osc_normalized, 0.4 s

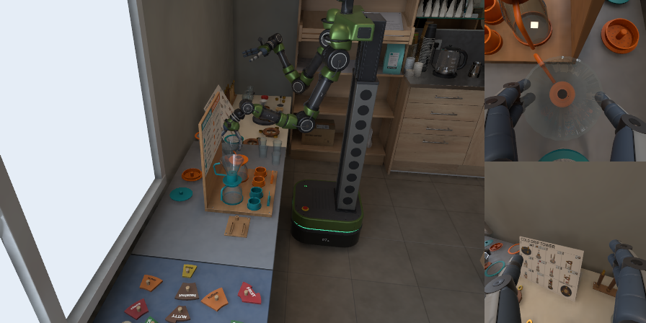R 597 -219 397, 85 40 -34, 42 -91 0, 126, tips 0 -75 146, 12 74 147, -12 74 147. L 607 443 95, 4 50 -87, 100 -8 0, 95, tips 0 55 147, 12 -60 147, -12 -54 148. Base. Camera 258 2173 1075, 13 -84 -52, -99 -15 -1

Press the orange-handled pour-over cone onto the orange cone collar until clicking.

[0.000, 0.000, 0.000, 0.000, 0.000, 0.000, -1.00, 0.000, 0.000, 0.000, 0.000, 0.000, 0.000, 0.000, 0.000, 0.000, -0.334, 0.090, 0.400, 0.001, -0.001, 0.029, -0.27, 0.000, 0.000, 0.000, 0.000, 0.000, 0.000, 0.000, 0.000, 0.000, 0.000, 0.000, 0.000]
